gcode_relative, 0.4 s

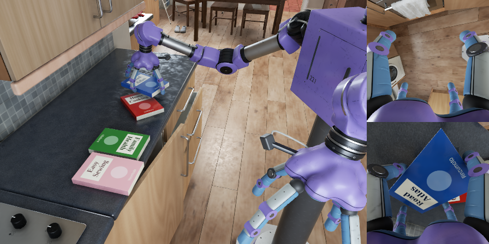R 630 -608 66, 9 -10 -99, 73 69 0, 133, tips 0 -79 179, 115 0 177, 0 73 179, -115 0 177. L 461 412 273, 30 11 -95, 14 -99 -7, 195, tips 0 110 179, 110 0 179, 0 -110 179, -110 0 179. Camera 730 654 740, -19 -78 -59, -97 23 0

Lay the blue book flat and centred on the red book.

T1 G91 G1 X19.9 Y63.1 Z-1.3 A0.3 B0.3 C-14.4 S118.2
